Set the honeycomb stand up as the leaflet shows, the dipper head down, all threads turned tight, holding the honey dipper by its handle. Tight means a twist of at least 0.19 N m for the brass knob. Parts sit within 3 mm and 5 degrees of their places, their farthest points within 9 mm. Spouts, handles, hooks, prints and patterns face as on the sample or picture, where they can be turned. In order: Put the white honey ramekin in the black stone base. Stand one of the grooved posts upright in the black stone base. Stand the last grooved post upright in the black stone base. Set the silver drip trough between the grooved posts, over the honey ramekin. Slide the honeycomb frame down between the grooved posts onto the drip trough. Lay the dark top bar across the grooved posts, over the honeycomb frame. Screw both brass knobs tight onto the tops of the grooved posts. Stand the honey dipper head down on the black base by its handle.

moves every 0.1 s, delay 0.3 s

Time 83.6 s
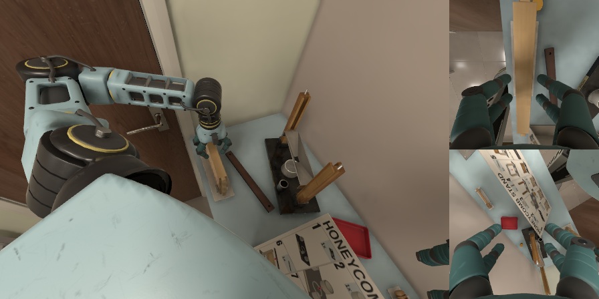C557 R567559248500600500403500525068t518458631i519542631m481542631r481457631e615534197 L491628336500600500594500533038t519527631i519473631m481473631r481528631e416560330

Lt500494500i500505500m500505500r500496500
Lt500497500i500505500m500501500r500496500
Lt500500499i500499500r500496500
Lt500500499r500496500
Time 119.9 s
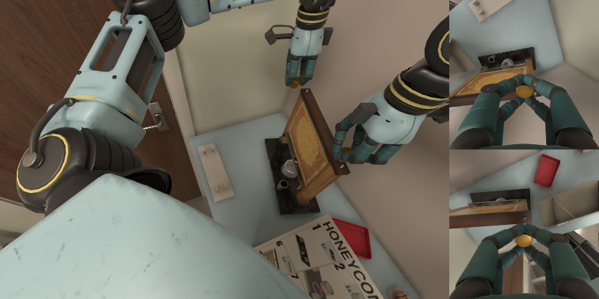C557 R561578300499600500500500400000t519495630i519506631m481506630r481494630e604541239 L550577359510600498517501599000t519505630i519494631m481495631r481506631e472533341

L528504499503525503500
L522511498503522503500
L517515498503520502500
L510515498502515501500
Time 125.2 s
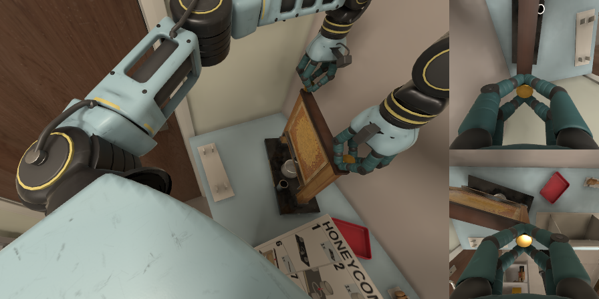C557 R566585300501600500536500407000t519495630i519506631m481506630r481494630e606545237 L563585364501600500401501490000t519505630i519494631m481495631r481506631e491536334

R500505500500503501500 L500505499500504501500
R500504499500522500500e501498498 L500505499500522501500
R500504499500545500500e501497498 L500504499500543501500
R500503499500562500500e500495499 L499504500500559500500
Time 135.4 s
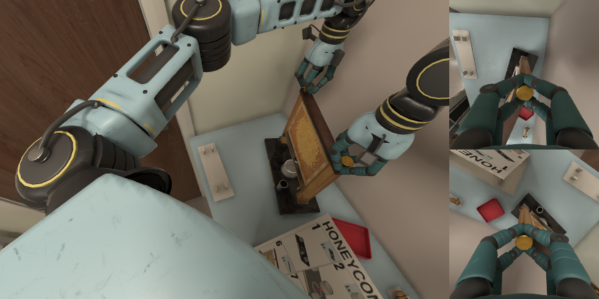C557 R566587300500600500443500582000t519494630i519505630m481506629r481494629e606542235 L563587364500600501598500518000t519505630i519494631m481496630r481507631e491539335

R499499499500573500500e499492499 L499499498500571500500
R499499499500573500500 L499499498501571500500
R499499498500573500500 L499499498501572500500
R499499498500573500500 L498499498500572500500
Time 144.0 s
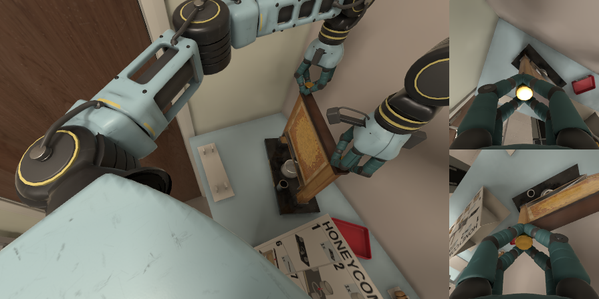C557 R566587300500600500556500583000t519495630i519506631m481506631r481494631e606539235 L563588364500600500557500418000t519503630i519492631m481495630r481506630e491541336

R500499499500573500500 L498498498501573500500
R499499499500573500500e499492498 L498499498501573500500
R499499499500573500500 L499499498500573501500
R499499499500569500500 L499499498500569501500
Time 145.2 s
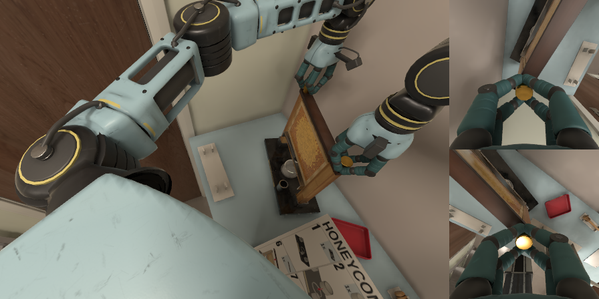C557 R566587300500600500578500437000t519495630i519506631m481506631r481494631e605535234 L563588364500600500413500450000t519503630i519492631m481495630r481506630e491542335

R499497499500497500500t499497499i500500498m500500498r500500498 L498496498500497500500t499505500i500502498m500498499r500500499
R499496499500491500500t499490501i500509500m500509500r500491500 L498496498500491500500t500512501i500493500m500490501r500509501
R499496498501473500500i500510501m500510501r500490501e500500500 L498496498500473500500t500512501m500490501r500510500
R499497498501453500500t500491501i500510501m500510501r500490501e500503501 L498497498500453500500t499511501i500492501m500490501r500510501e503496497
R500499498501437500500t500497500r500495500 L499499499500437500500t500504501i500496501m500495501r500505501
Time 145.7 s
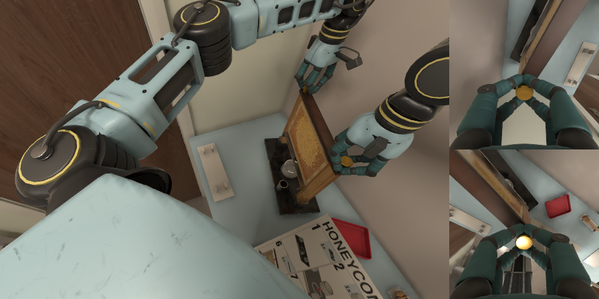C557 R566587300499600500580500440001t519491630i519508630m481508630r481492630e605535234 L563587364500600500415500447001t519508630i519491630m481492630r481508630e491541335

R500500499500430500500i500501500m500501500r500499500 L499500499500430500500m500499500r500501500
R500500499500427500500 L500500499500427500500t500499500
R500500499500427500500e500507503 L499500498500427499500
R499500499501426499500 L499499498500426499500
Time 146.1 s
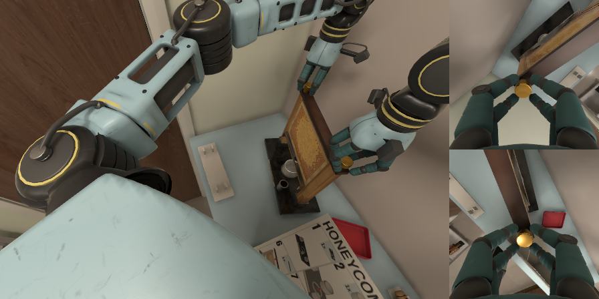C557 R566586300499600500600501494017t518484631i519517631m481517631r481484631e606536234 L563587364500600500459500409017t519517631i519484631m481483631r481517631e492540335

R499500499501426500500 L498499498500426499500
R499500499500426500500 L498499499500426500500
R500500499500426500500e500505502 L499499499500426500500
R500500499500426500500 L499500499500426500500
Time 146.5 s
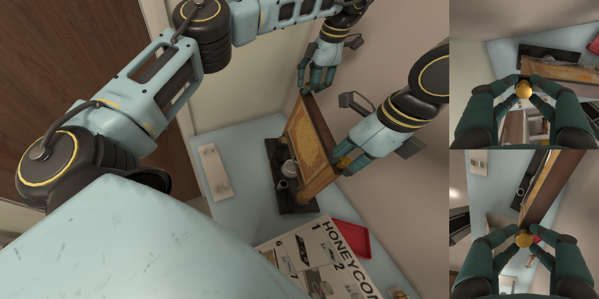C557 R566586300500600500580500561016t518484631i519516631m481516631r481484631e606538235 L563587364500600500528500404016t519516631i519484632m481484631r481516631e491540335

R499499499500426500500 L499500498500426500500
R499499498500426500500 L499499498500426500500
R499499499501426500500 L499499498500426500500
R499500499501426500500e500504501 L499499498500426500500
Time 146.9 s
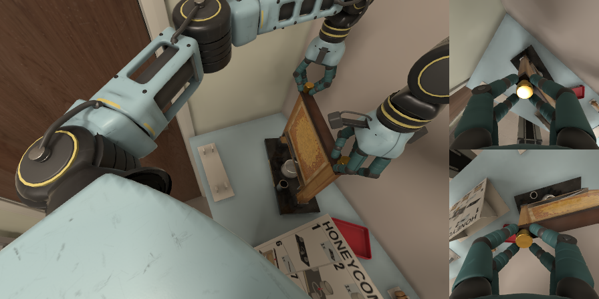C557 R566587300499600500500500600016t518484631i519516631m481516631r481484631e606540235 L563587364500600500593500464016t519516631i519484632m481484631r481516631e491539335

R499500499501426500500 L499500498500426500500
R499500499500426499500 L499500499500426500500
R499499498500426499500 L499499499500426500500
R499499499500426499500 L499499499500426499500
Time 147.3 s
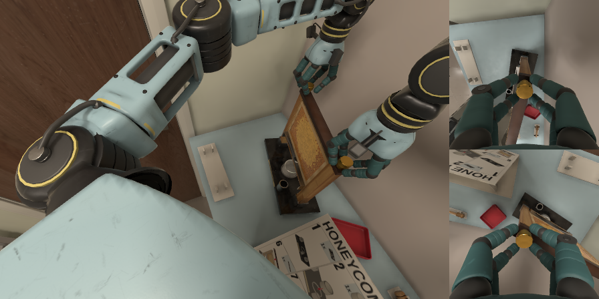C557 R566587300499600500427499569016t518484631i519516631m481516631r481484631e606542235 L563587364500600500590500543016t519516631i519484632m481484631r481516631e492539335

R500500499500426500500e500505502 L499499498500426499500e502496498
R500500499500426500500 L498499498500426499500
R499500499500426500500 L498499498500426500500
R499499498501426500500 L498499498499426500500
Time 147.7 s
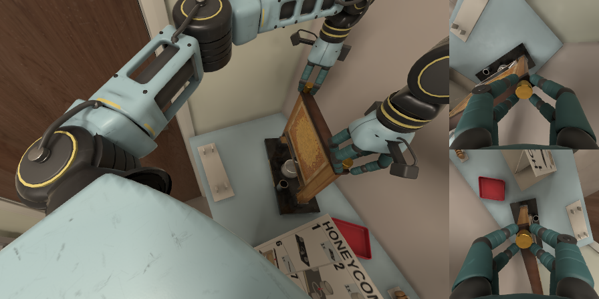C557 R566586300500600500400500505016t518484631i519516631m481516631r481484631e606544236 L563587364500600500540500591016t519516631i519484632m481484631r481516631e492539335

R499499499501426500500e500504501 L499500499499426500500
R499499499501426500500 L499500499500426500500
R499500499500426499500 L499499499500426500500
R499500498500426499500e499503502 L499499498500426499500
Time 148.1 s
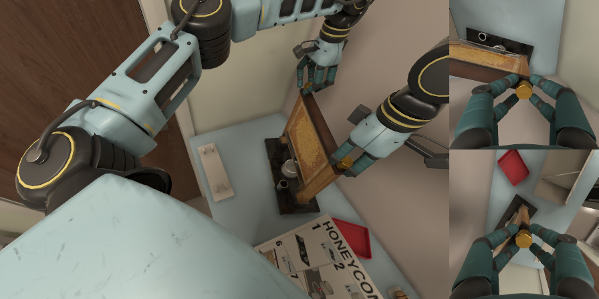C557 R566586300499600500436500424016t518484631i519516631m481516631r481484631e606546236 L563587364500600500452500588016t519516631i519484632m481484631r481516631e491537335

R499500498500429500500 L499499498500430499500
R499499499500448500500 L499499499500448499500
L498500499500470500500
R500499499
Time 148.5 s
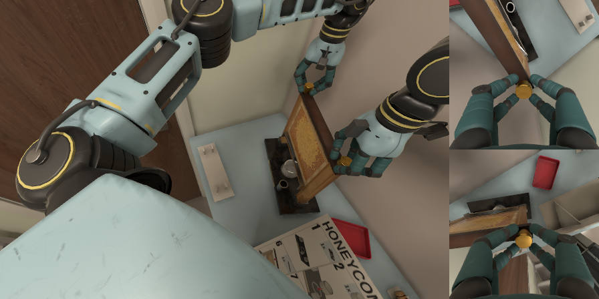C557 R566587300500600500511500401016t518484631i519516631m481516631r481484631e606547237 L563587364500600500403500526016t519516631i519484632m481484631r481516631e491536335

hold
L499499498
L499499498
Rt500504500i500495500m500495500r500505500 Lt500495500i500506499m500504500r500496500
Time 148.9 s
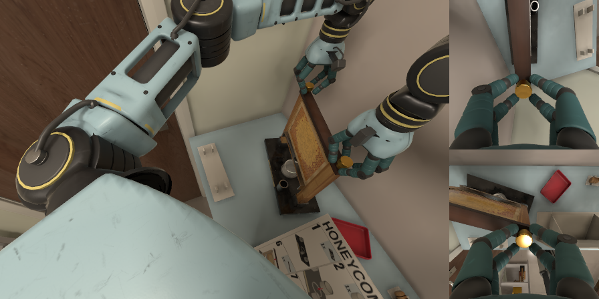C557 R566587300500600500536500407016t518484631i519516631m481516631r481484631e606547237 L563587364500600501400500500016t519516631i519484632m481484631r481516631e491536334

R499501499 L499500498
Rt500504500i500495500m500495500r500505500 L499501499t500495500i500506500m500504500r500496500
R499502499t500504500i500495500m500495500r500505500 L499502499500501500500t500495500i500505500m500504500r500496500
Rt500504500i500495500m500495500r500505500 Lt500495500i500505500m500504500r500496500
R499501499501501500500t500504500i500495500m500495500r500505500 Lt500495500i500505500m500504500r500496500
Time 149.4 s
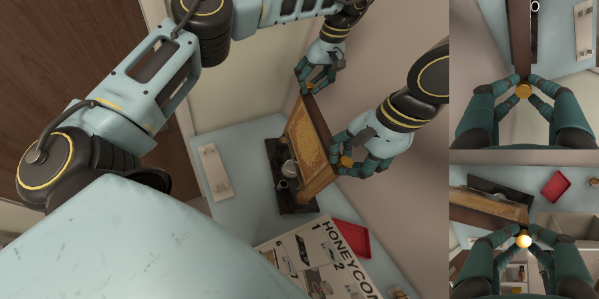C557 R566587300500600500536500407010t518487631i519513631m481513631r481487631e606547237 L563587364500600500400500500009t519513631i519487631m481486631r481514631e491536334

R500501499500502500500t500501500i500499500m500499500r500501500 L499501498500502500500t500495500i500505500m500505500r500496500
R500501499500508500500t500504498i500492496m500492496r500508496 L499501499500508500500m500505500r500495500
R500502499500517500500t500511495i500484492m500484492r500516492 L499501499500517500500t500498499i500503499m500504500r500497500
R499501499500535500500t500513493i500480489m500480489r500520489e501497498 L499501499500534500500t500493496i500511495m500509496r500491496
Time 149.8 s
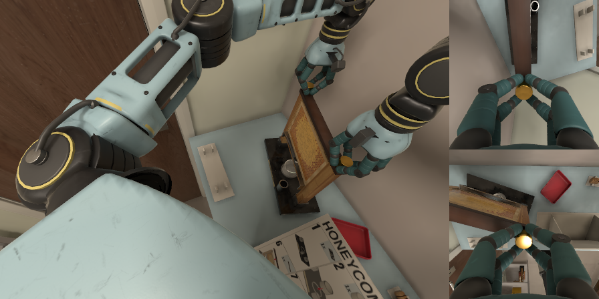C557 R566587300500600500535500406002t519490631i519509632m481508632r481492632e606548237 L563587364500600500400500501000t519507632i519492632m481490631r481510631e492536335

R499500499500552500500r500519490 L499501499500552500500t500488494i500518491m500516492r500484492
R499500499500564500500t500510496i500483491 L498501499500564500500t500486493i500523488m500519489r500479489
R499500499500569500500t500510496m500482491 L498500498501570500500
R499500499500571500500e499496501 L498500498501572500500r500481490
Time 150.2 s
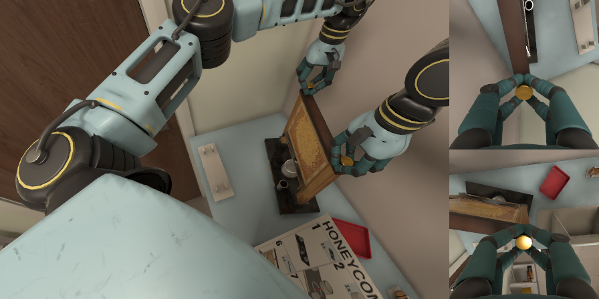C557 R566588300500600500513500401000t519494629i519506630m481506630r481494630e606547237 L563588364500600500403500524000t519505631i519493632m481494631r481508631e492537335

R499500499500572500500 L499499498501573500500r500482490
R499500499500573500500 L499499499500573501500m500517491
R500500499500573500500 L499499499500573501500
R500500499500573500500e500495499 L499500499500573500500
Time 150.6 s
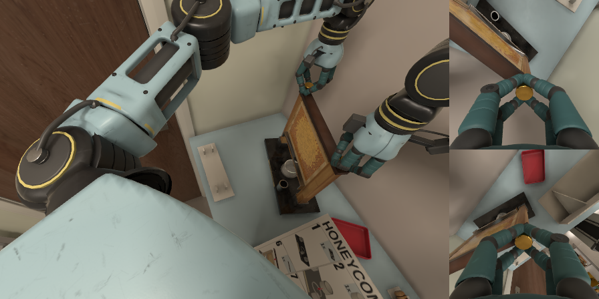C557 R566588300500600500450500413000t519494630i519505630m481506630r481494630e606546236 L563588364501600500438500578000t520504631i519493632m481495630r481506631e491538335

R500500499500573500500 L499499499501573500500
R499500499500573500500 L499499499501573500500
R499500499500573501500 L499499499501573500500
R500500499500573501500e500495499 L499499498500573500500
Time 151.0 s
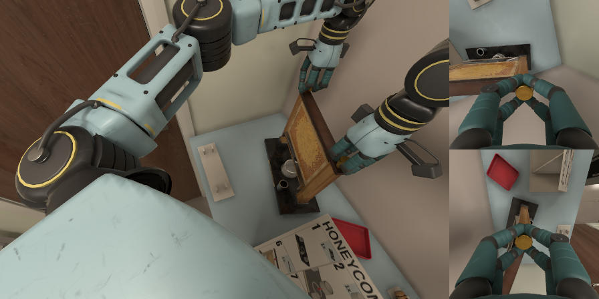C557 R566588300500600500401500485000t519494630i519505630m481506630r481494630e606545236 L563588364500600500523500597000t520504631i519493632m481495630r481506631e491539335

R500500499500573501500 L499499498500573500500
R500500499500573500500 L498499498500573500500
R499500499500573500500 L498499499501573500500
R499500499500573500500e499495500 L499499499501573500500
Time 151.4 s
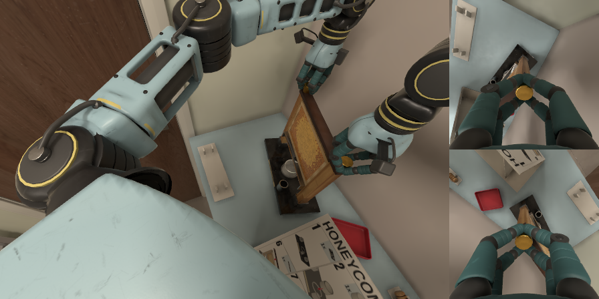C557 R566588300500600500415500553000t519494630i519505630m481506630r481494630e606544236 L563588364500600500580500560000t520504631i519493632m481495630r481506631e492539335

R499500499500573500500 L499499499500573500500
R500500498500573500500 L499499498500573500500
R499500498500573501500e500494498 L499499498500573500500
R499500499500573501500 L499499498501573500500
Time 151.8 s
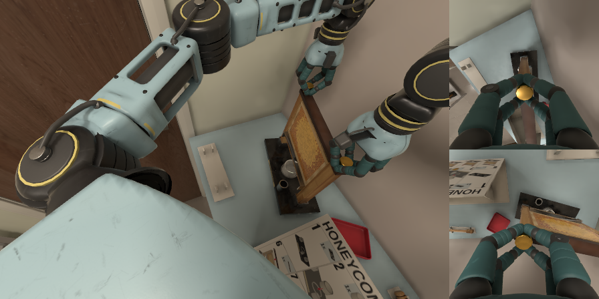C557 R566588300500600500479500598000t519494630i519505630m481506630r481494630e606542235 L563588364500600500599500484000t520504631i519493632m481495630r481506631e491540335

R499500499500573500500 L499499498501573500500
R499499499500573500500 L499499498500573500500
R499499499500573500500e499493499 L498499498500573501500
R499500499500573500500 L498499498500573501500
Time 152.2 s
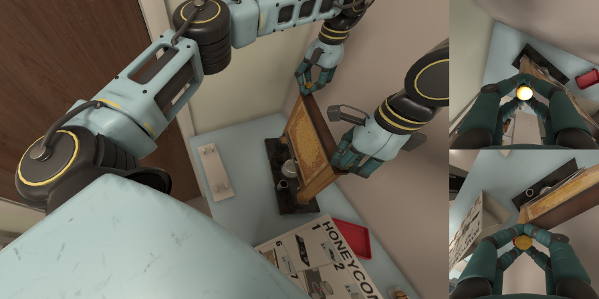C557 R566588300500600500564500577000t519494630i519505630m481506630r481494630e606540235 L563588364500600500548500412000t520504631i519493632m481495630r481506631e491541336

R499500499500573500500 L499499498500573500500
R499499498500574500500 L499499498500573500500
R499499499500570500500e498492500 L499499498500569500500
R499499499500551500500 L499499498500551500500
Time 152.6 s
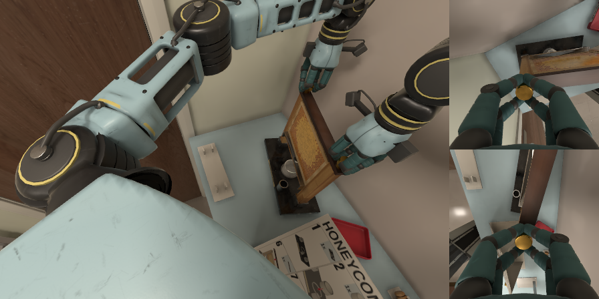C557 R566588300500600500598500518000t519494630i519505630m481506630r481494630e606538235 L563588364500600500480500402000t520504631i519493632m481495630r481506631e491541335

hold
hold
hold
hold
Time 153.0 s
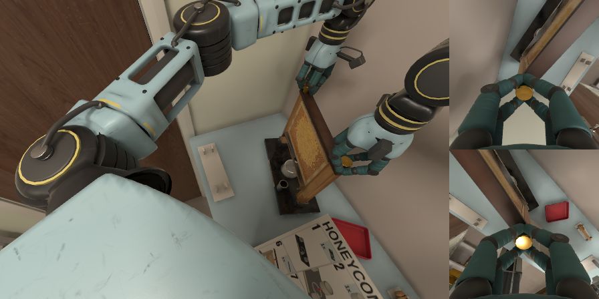C557 R566588300499600500584500446000t519494630i519506630m481506630r481494630e605536234 L563588364500600500419500441000t520504631i519493632m481495630r481506631e491542335

R500500499500501500500
hold
hold
R499499499 L498498498t499488494i500521488
